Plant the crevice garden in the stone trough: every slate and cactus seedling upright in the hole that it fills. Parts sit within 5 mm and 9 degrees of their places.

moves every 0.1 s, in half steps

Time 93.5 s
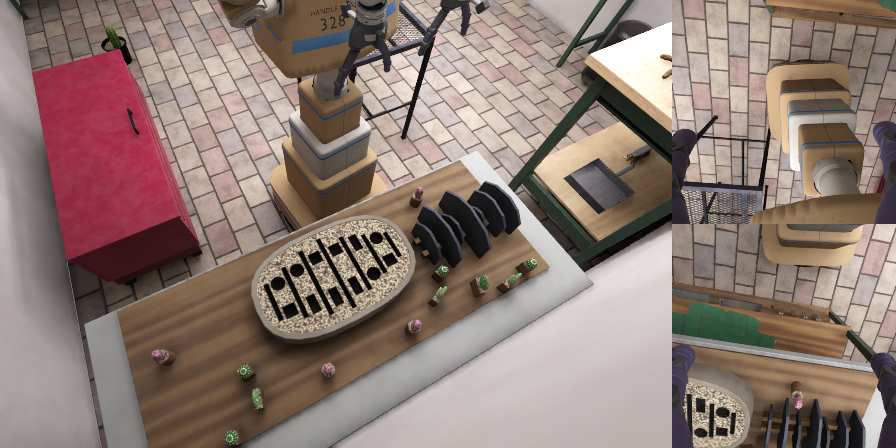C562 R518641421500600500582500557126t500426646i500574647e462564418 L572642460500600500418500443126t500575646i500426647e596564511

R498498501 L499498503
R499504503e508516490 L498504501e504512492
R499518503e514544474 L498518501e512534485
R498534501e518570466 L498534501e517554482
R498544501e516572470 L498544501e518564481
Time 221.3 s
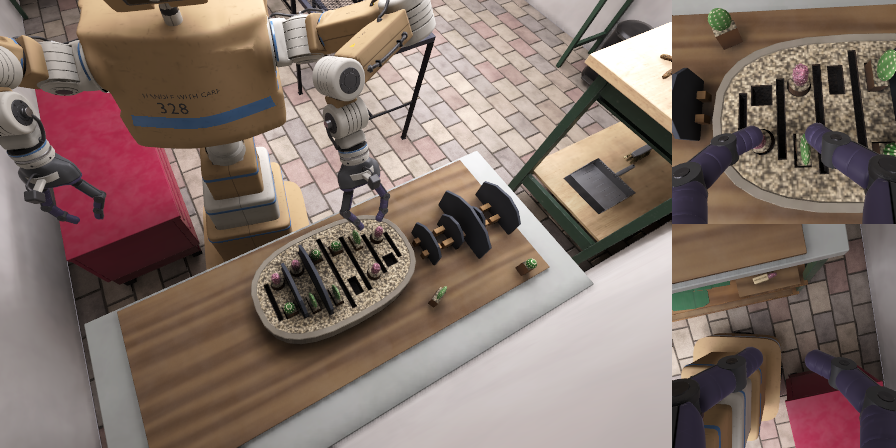C562 R372661337505597476402500478031t500476646i500524647e318584375 L524670342526583451411501454031t500524646i500476647e537599417

L598508528e548532557
L600510527
L597510526501500497500
L598510528
L598510528
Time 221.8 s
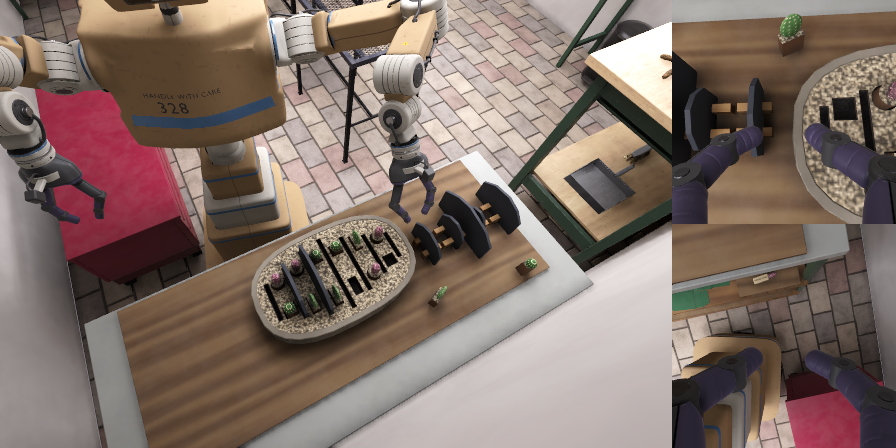C562 R372661337505597476402500478031t500476646i500524647e318584375 L549673348527583451411501454031t500524646i500476647e549610433

L597508529499498498500
L598508528
L597508526e514540524
L590508526e511538517
L579506524e506520508
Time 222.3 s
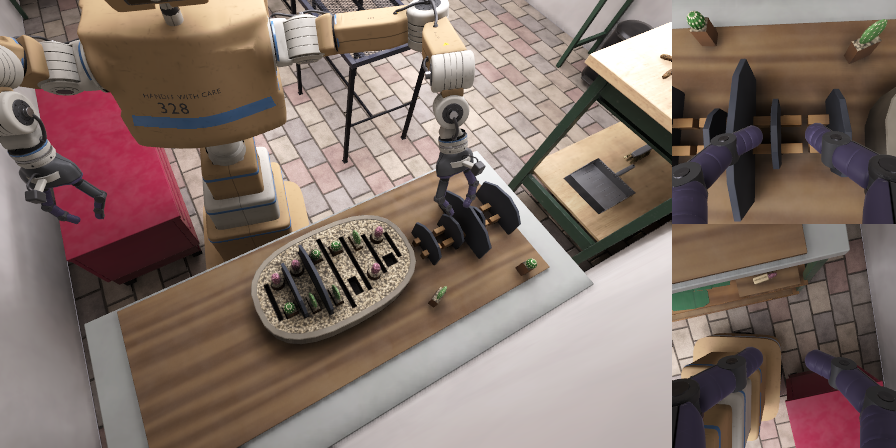C562 R372661337505597476402500478031t500476646i500524647e318584375 L579677355527583451412501453031t500524646i500476647e553620443

L563504518
L542500513
L524498508
L508498504
L499498503
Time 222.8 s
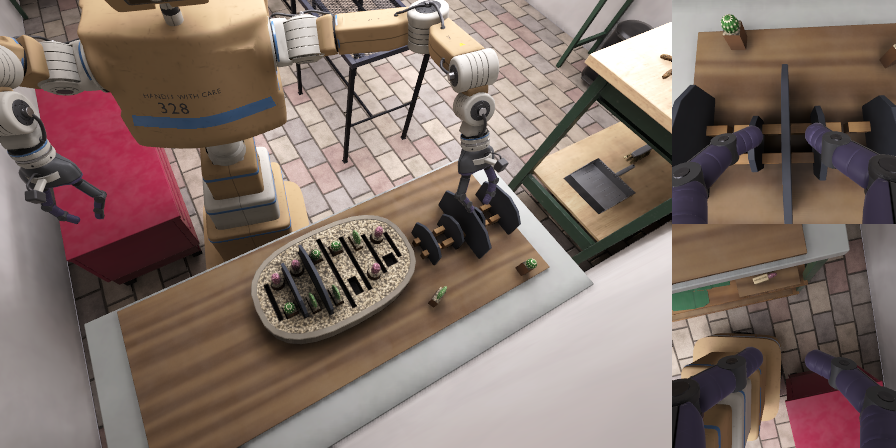C562 R372661337505597476402500478031t500476646i500524647e318584375 L590678358528583451412502453031t500524646i500476647e554622444

hold
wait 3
L494494502
hold
hold
hold
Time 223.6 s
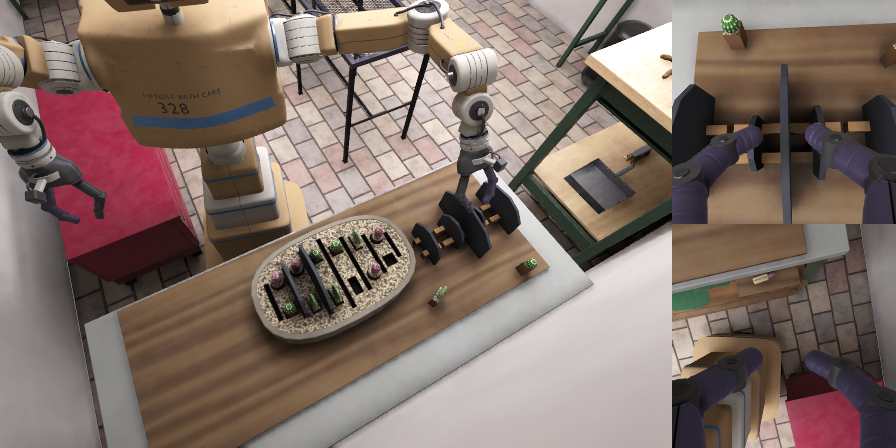C562 R372661337505597476402500478031t500476646i500524647e318584375 L589678358528583451412502453031t500524646i500476647e554622444

L498520501501500497500t500498499i500503499
L498542501501498497500t500496499i500506499
L497544502502498499500t500499500i500502500
L498532504t500497500i500504499
L497516502i500502501
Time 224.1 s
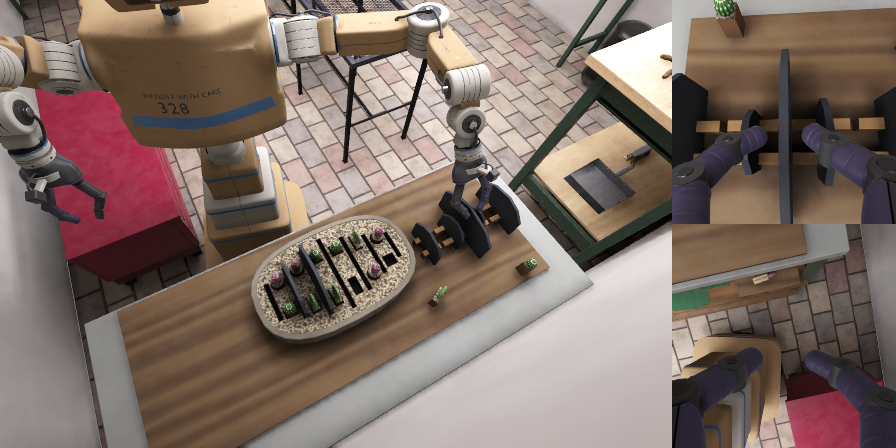C562 R372661337505597476402500478031t500476646i500524647e318584375 L590687358529583453412504452025t500521646i500480646e554625444

L497504502i500504499
Li500501501
Lt500497500i500504499
Lt500496501i500504501
Li500504500
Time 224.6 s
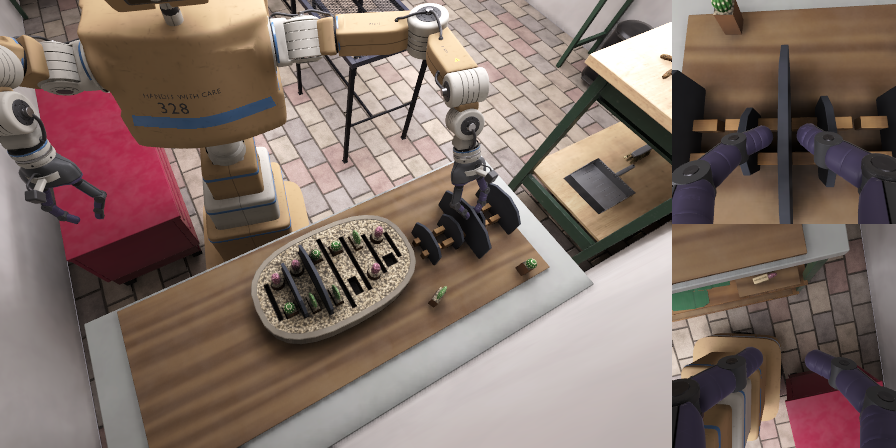C562 R372661337505597476402500478031t500476646i500524647e318584375 L589688358529583452412503452016t500517646i500485646e554625444

Lt500496500i500504500
Lt500494500i500505500
Li500505500
Lt500495500i500505500
Lt500496498i500506497
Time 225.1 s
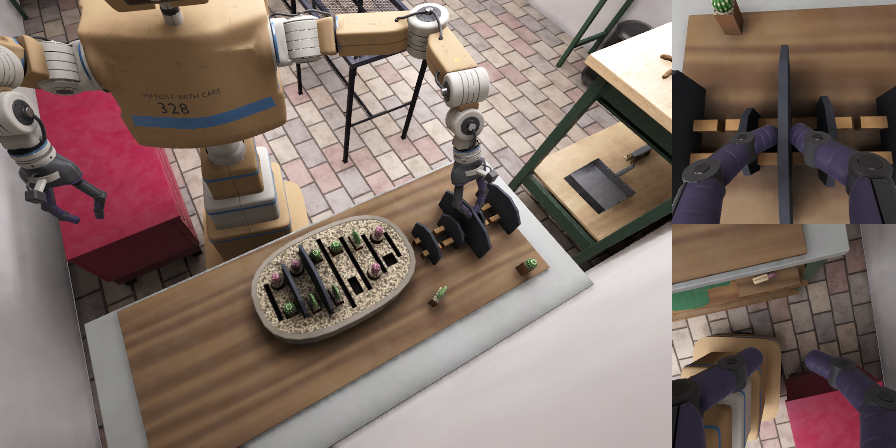C562 R372661337505597476402500478031t500476646i500524647e318584375 L589688358529583452412503452005t500511647i500489647e554625444

Lt500487493i500519490
Lt500480488i500530482
Lt500478487i500532480
L497490502
L497470502
L496442501
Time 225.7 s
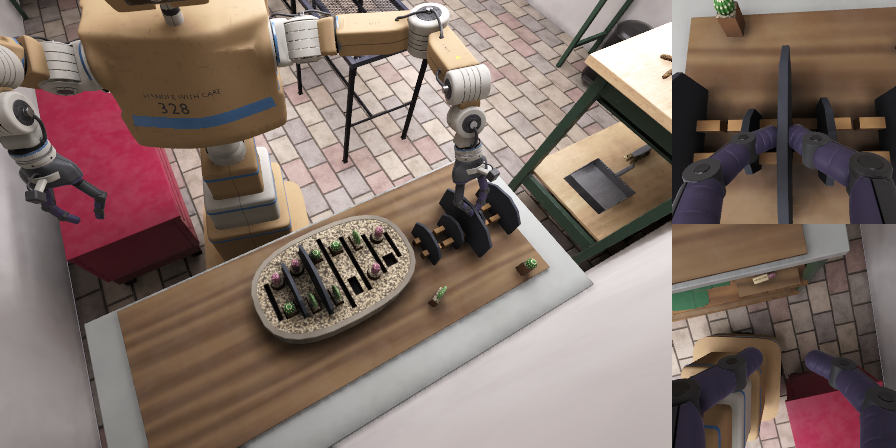C562 R372661337505597476402500478031t500476646i500524647e318584375 L590685358529583452412503452002t500509645i500491646e554625444

L493414500
L486396497
L470394491
L449402481
L429424473
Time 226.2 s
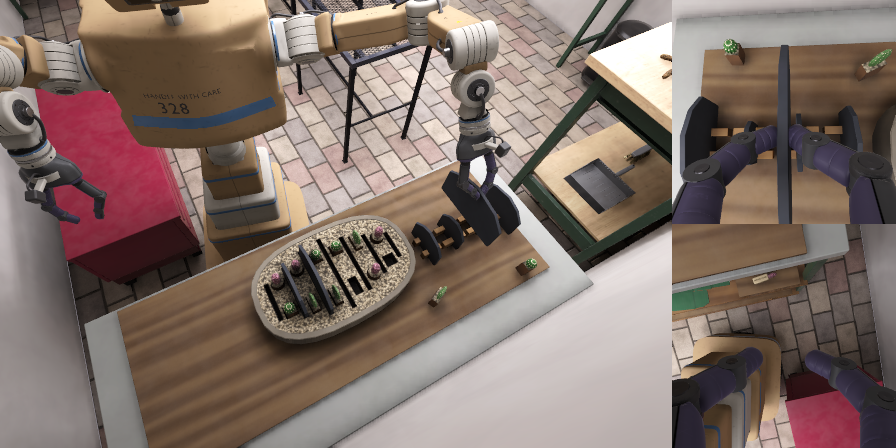C562 R372661337505597476402500478031t500476646i500524647e318584375 L582660355529583452412503452002t500509645i500491646e552615440

L415440466e475448466
L405454462e469442465
L403464464e467446462
L400468461500500500500e464450457
L402470462e456448455
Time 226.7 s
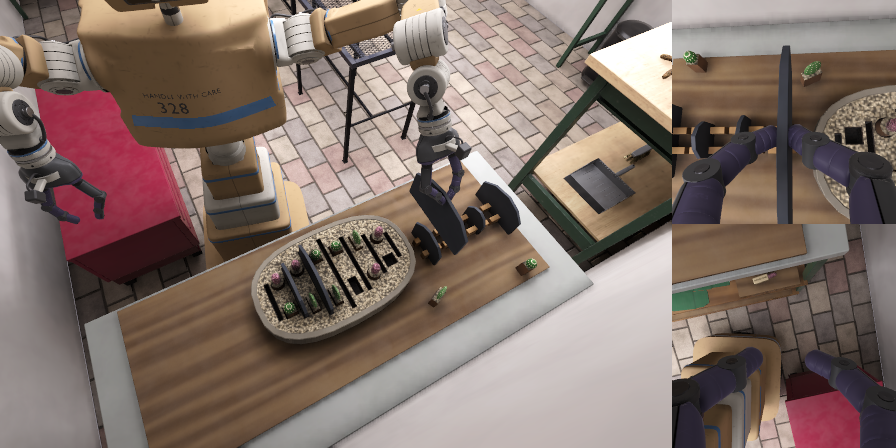C562 R372661337505597476402500478031t500476646i500524647e318584375 L557651345530583453413504452002t500509645i500491646e544601430

L402468462e450450454
L401466463e442450452
L403468464500500500500e437454453
L402468462e432460449
L402468462e429466449
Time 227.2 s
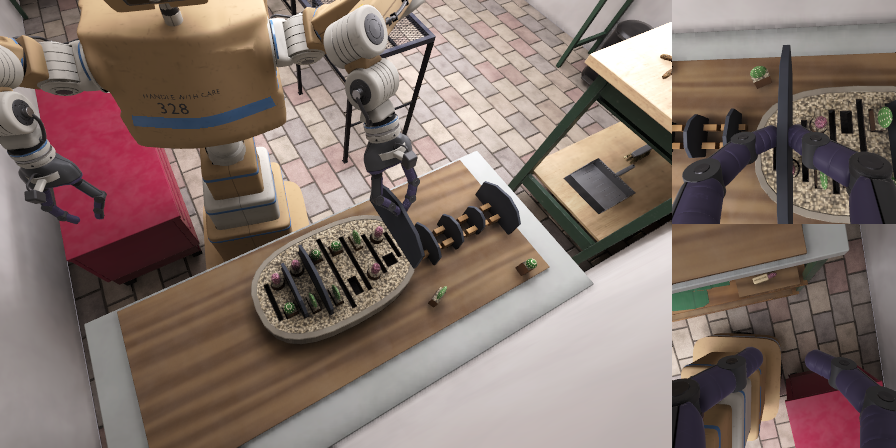C562 R372661337505597476402500478031t500476646i500524647e318584375 L531643334530583453413504451002t500509645i500491646e528588419

L401468463e420466452
L402472462e417472455
L402484462e417484452
L415518466
L433552475499500498500t500480489
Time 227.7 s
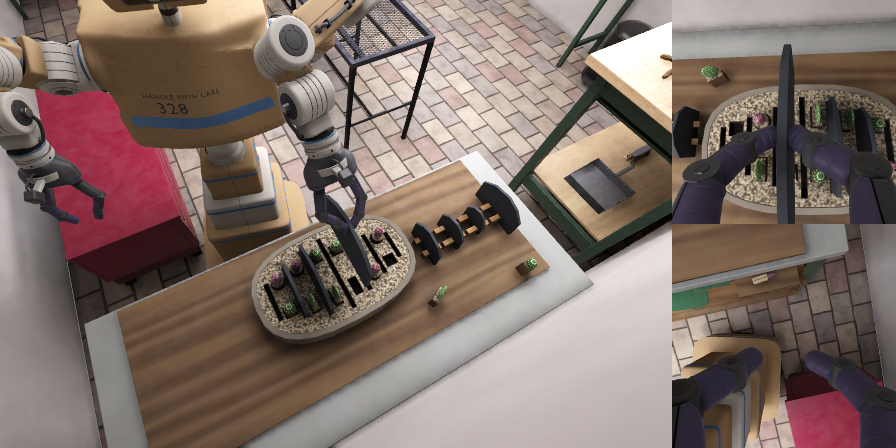C562 R372661337505597476402500478031t500476646i500524647e318584375 L506644323531583453413505451002t500509645i500491646e508582406

L461580485
L485592496
L498590504
L501574504
L501556504
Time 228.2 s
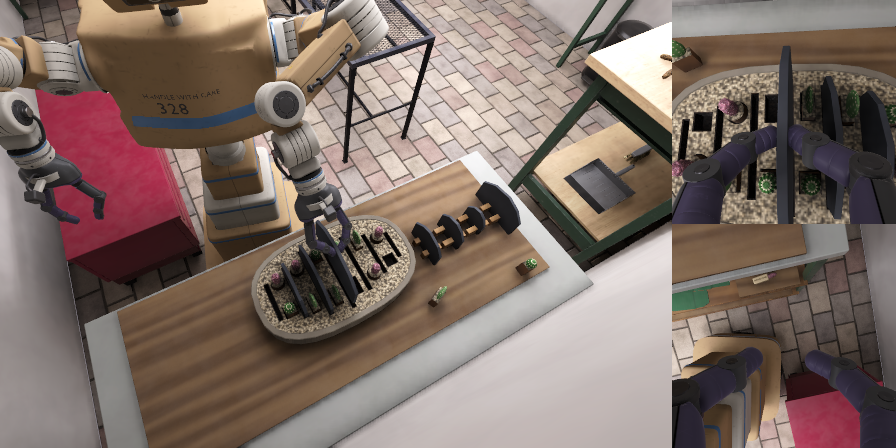C562 R372661337505597476402500478031t500476646i500524647e318584375 L502667322531583453413505451002t500509645i500491646e509592398

L499536503
L499514503
hold
hold
L501494504
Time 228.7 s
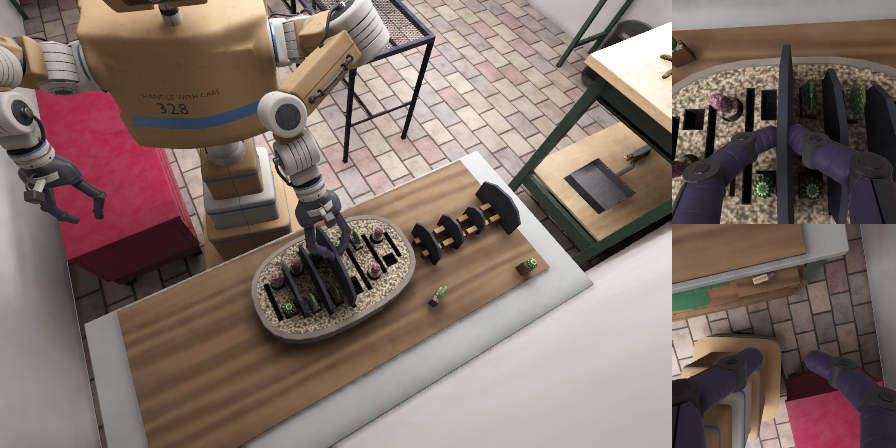C562 R372661337505597476402500478031t500476646i500524647e318584375 L502670322531583453413505451002t500509645i500491646e510594396

hold
Li500533479
L501498502502498499500
L501500502501498497500
L502502503
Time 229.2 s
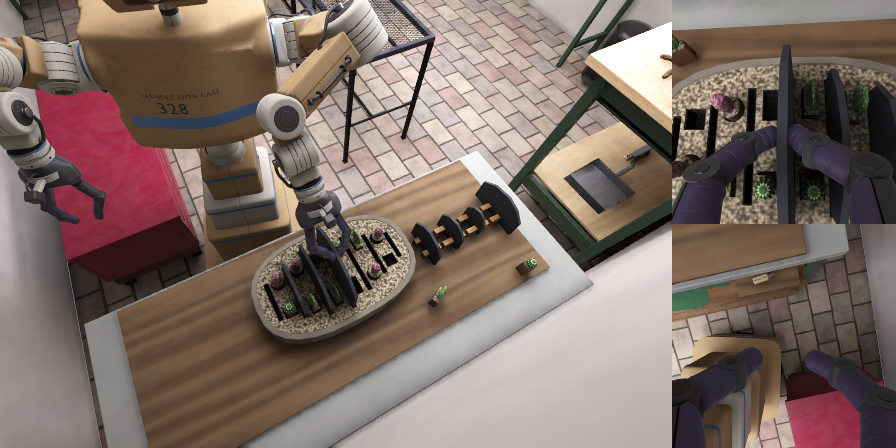C562 R372661337505597476402500478031t500476646i500524647e318584375 L503671321532582454413506451002t500509645i500491646e509594395

L501506504
L501510504
L499514503
L499518503
L499520503
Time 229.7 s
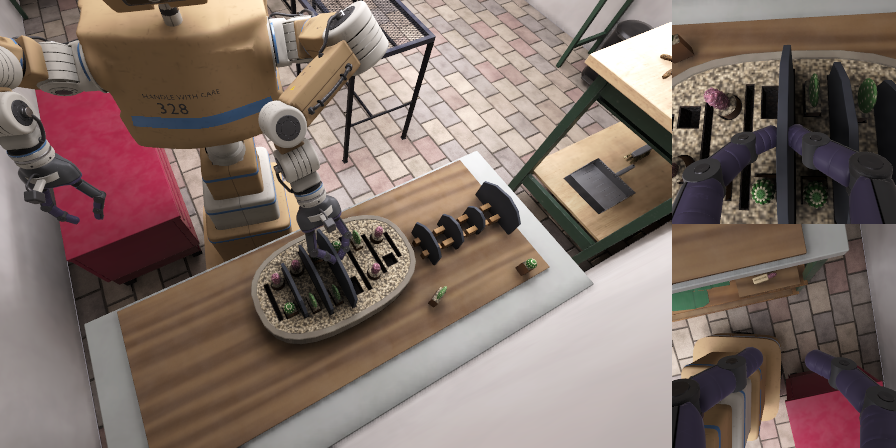C562 R372661337505597476402500478031t500476646i500524647e318584375 L503676322532582454413506451002t500509645i500491646e510597394

L499520503
L499512503
hold
hold
hold
hold
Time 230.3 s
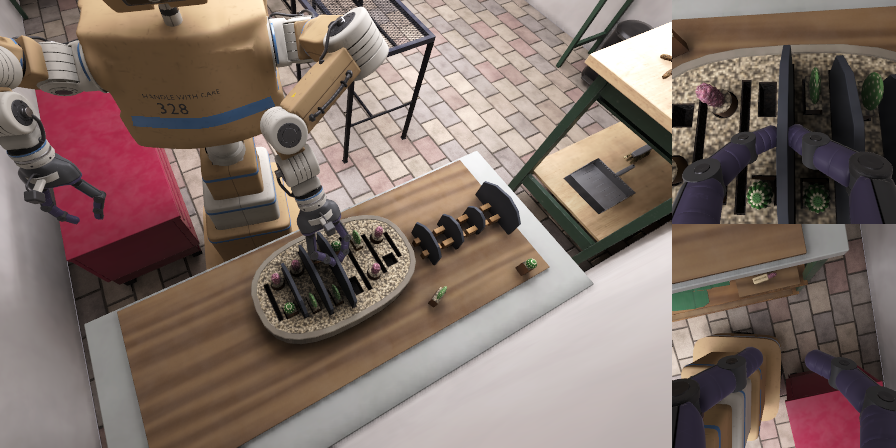C562 R372661337505597476402500478031t500476646i500524647e318584375 L503679322532582453413506451002t500509645i500491646e510598393

L501496504
hold
L501496504
L501496504
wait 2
L501496502t500490495i500518491
Lt500499500i500501500
Lt500502500i500498500
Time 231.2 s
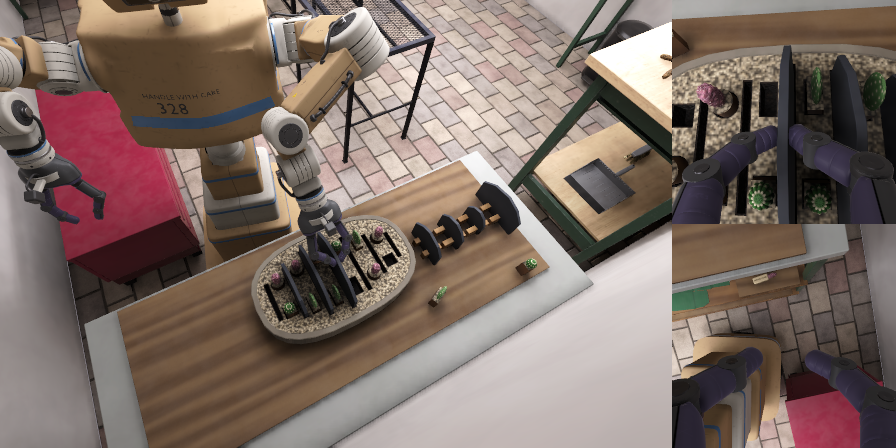C562 R372661337505597476402500478031t500476646i500524647e318584375 L503679322532582453413506451003t500510645i500490646e510599393

Lt500503500i500496500
Lt500505500i500494500
Lt500506500
hold
Lt500502500
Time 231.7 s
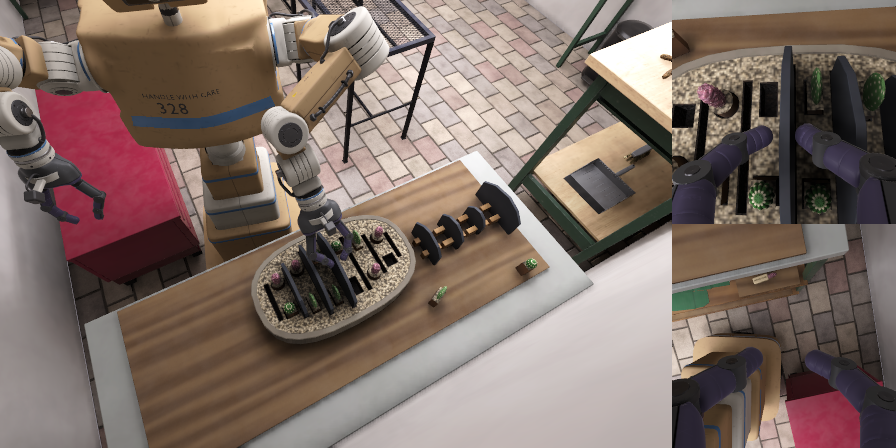C562 R372661337505597476402500478031t500476646i500524647e318584375 L503679322532582453413506451017t500517646i500484647e510599393

L501484504
L501458504
L513436508
L536426517
L562444528497500499500
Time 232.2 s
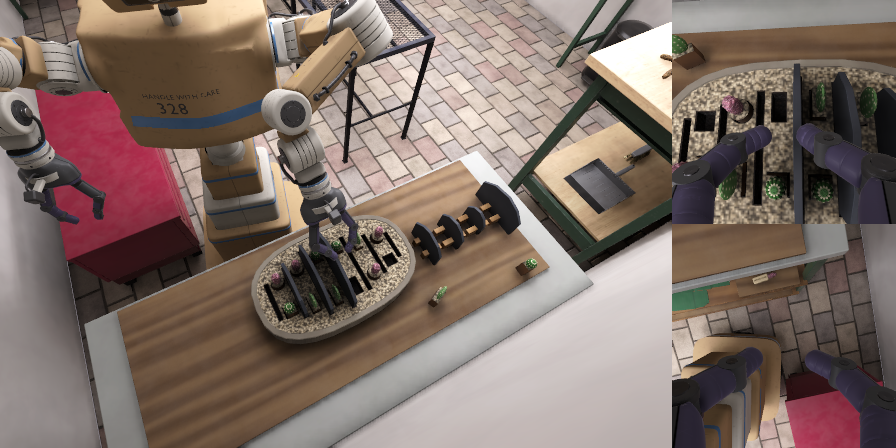C562 R372661337505597476402500478031t500476646i500524647e318584375 L507667323532582453413506451018t500518646i500483647e513593398

L581482538
L594510543497500499500
L595522542494500499500
L593526541
L594528543496500498500e577550557
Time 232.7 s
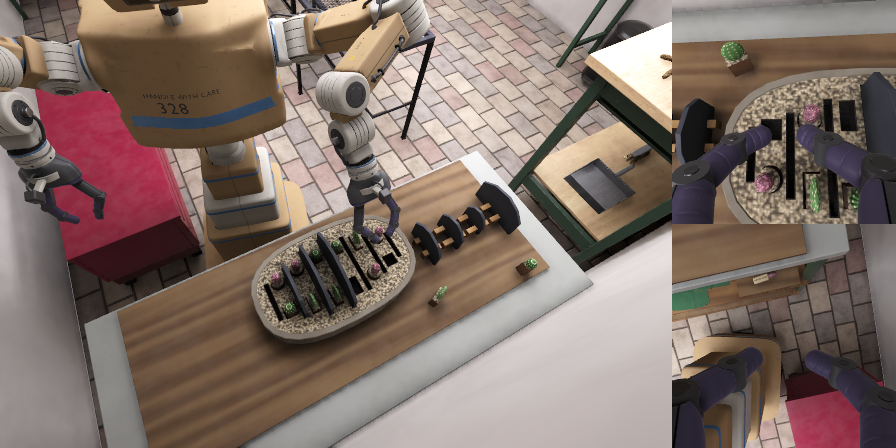C562 R372661337505597476402500478031t500476646i500524647e318584375 L530669333532580450413505451018t500518646i500483647e532597413

L594528543496500498500e574560561
L591528543494502499500e565562565
L588526542494502499500e556566566
L591528543494500499500e550572570
L591528543496500498500
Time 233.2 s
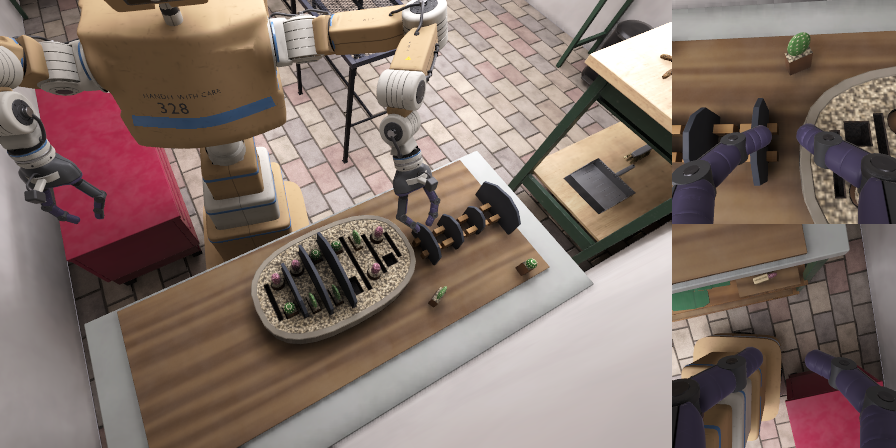C562 R372661337505597476402500478031t500476646i500524647e318584375 L556677344532578446413503452018t500518646i500483647e550615432

L590526541496500498500
L583524538496500498500
L570520533496500498500
L557514527
L539508519
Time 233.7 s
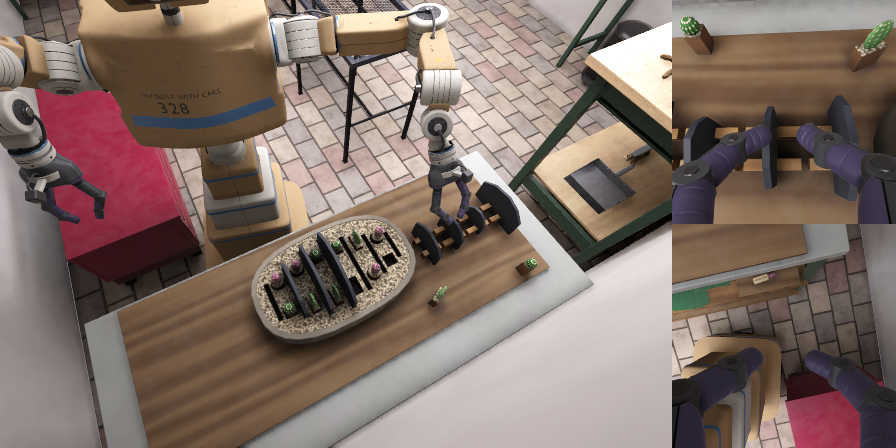C562 R372661337505597476402500478031t500476646i500524647e318584375 L577684353533576444412503452018t500518646i500483647e555626446

L522504512
L509500506
hold
hold
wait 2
L496496501
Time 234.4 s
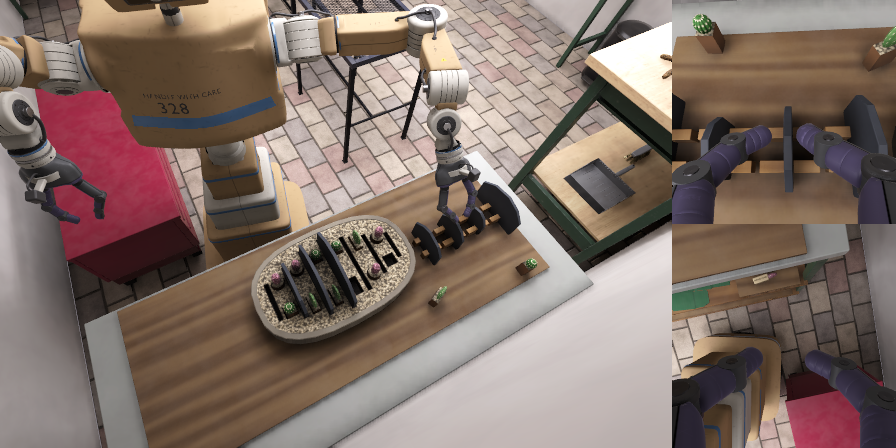C562 R372661337505597476402500478031t500476646i500524647e318584375 L581685354533576444412503452018t500518646i500483647e555628448

L493494500
hold
hold
hold
L498520501497502499500
L500542500
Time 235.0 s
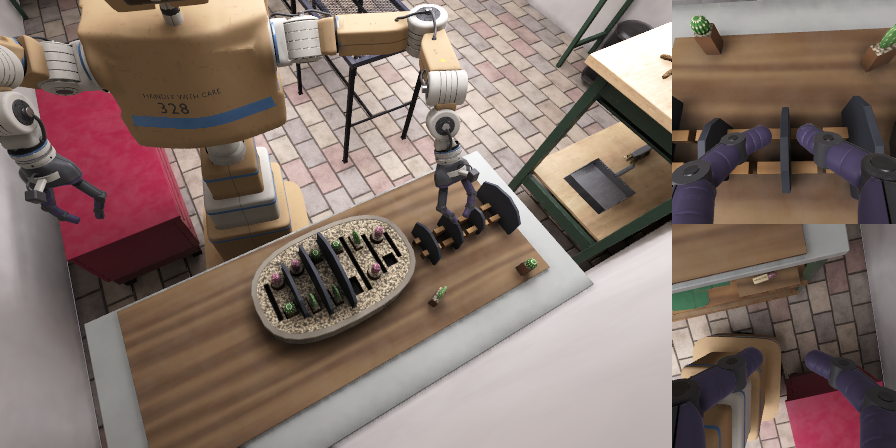C562 R372661337505597476402500478031t500476646i500524647e318584375 L580685354533576444412503452018t500518646i500483647e555628448

L500546500
L498536501
L497518502
L498502504
hold
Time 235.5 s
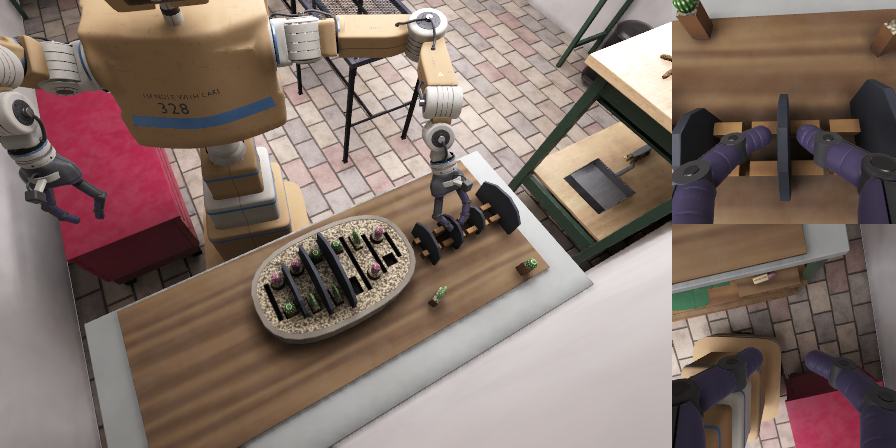C562 R372661337505597476402500478031t500476646i500524647e318584375 L581695354533575443412502452018t500518646i500483647e555631448

hold
Lt500496501i500505500
hold
Lt500495500i500506500
Lt500494500i500506500
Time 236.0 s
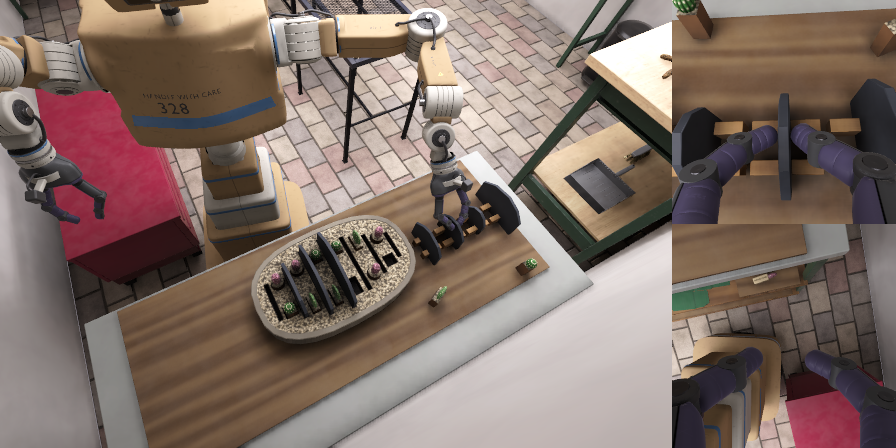C562 R372661337505597476402500478031t500476646i500524647e318584375 L581695354533575443412502452009t500514646i500488647e555631448

Lt500494500i500506500
Lt500499499i500502499
Lt500492495i500514493
Lt500483491i500526485
L497492502t500477487i500533479
L497470502t500478488i500532480
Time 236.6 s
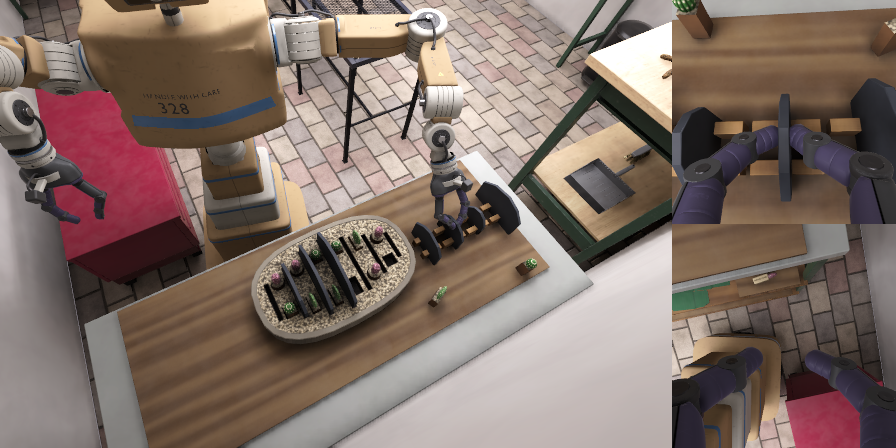C562 R372661337505597476402500478031t500476646i500524647e318584375 L581695354533575443412502452002t500510645i500491646e555631448

L496444501
L492416498
L487398494
L468400488
L447412478
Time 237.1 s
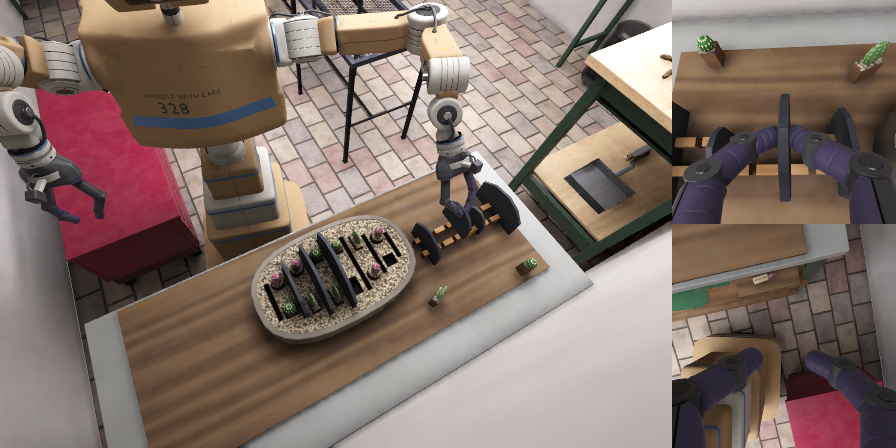C562 R372661337505597476402500478031t500476646i500524647e318584375 L577674352533575442412502453002t500509645i500491646e554625446

L427432470
L412452462
L402468457
L400478459e469450432
L400480459e459442431
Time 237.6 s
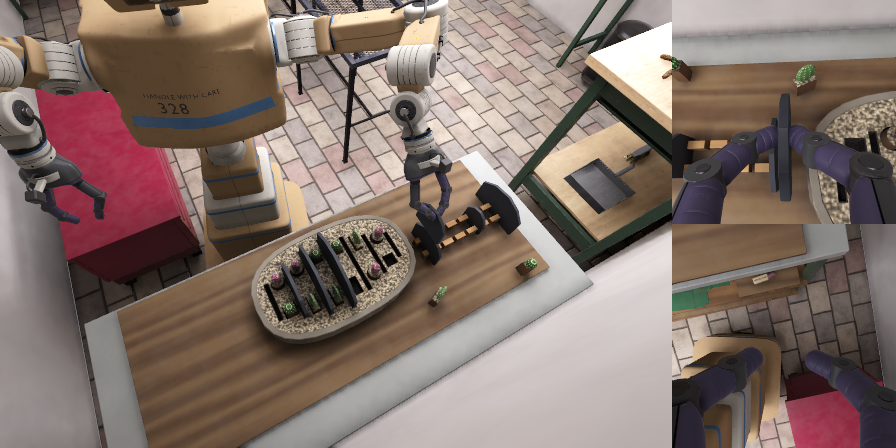C562 R372661337505597476402500478031t500476646i500524647e318584375 L555663342533575443412503452002t500509645i500491646e549612431

L399478457500500500500e449440428
L401478460e441442429
L400478459500500500500e432444430
L403478459e428454432
L403480459e422460437
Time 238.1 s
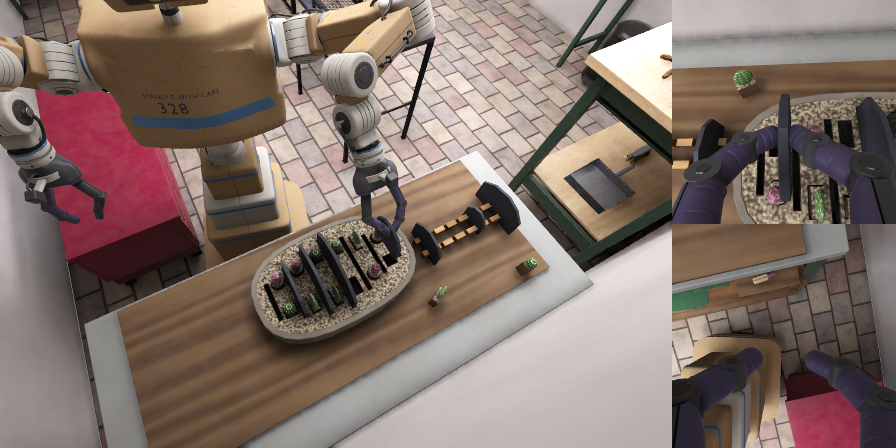C562 R372661337505597476402500478031t500476646i500524647e318584375 L531659331534575443412503452002t500509645i500491646e533597413

L400480459e412462441
L400480459e411472442
L403478459
L403480459e406486452
L404482461500500500500e396486459
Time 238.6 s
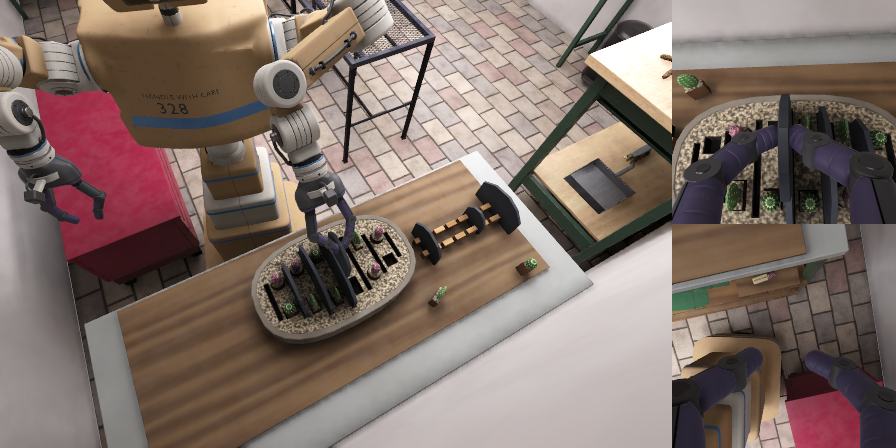C562 R372661337505597476402500478031t500476646i500524647e318584375 L501654318534575444412503452002t500509645i500491646e509589399

L404478461e393496463
L403478459e395508465
L406488460
L408506460497500499500
L416530465e410558459
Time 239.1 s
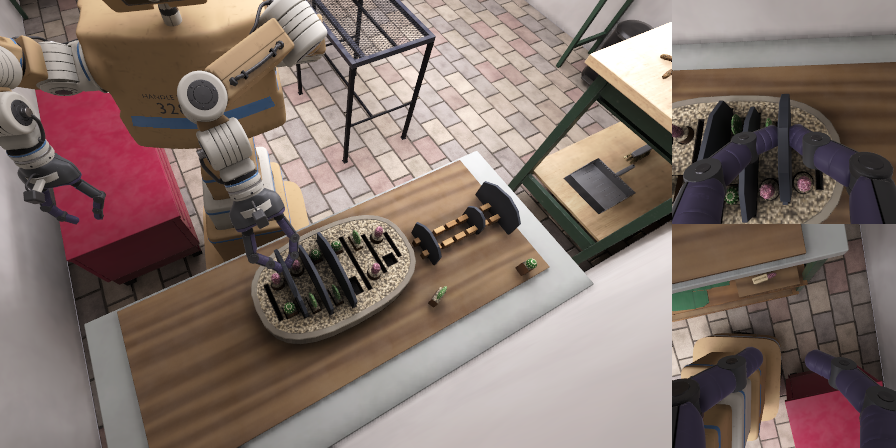C562 R372661337505597476402500478031t500476646i500524647e318584375 L475652307534575444413504451002t500509645i500491646e480592391

L444560477e447564461
L471586488e479562466
L491586497
L499576503
L501556504
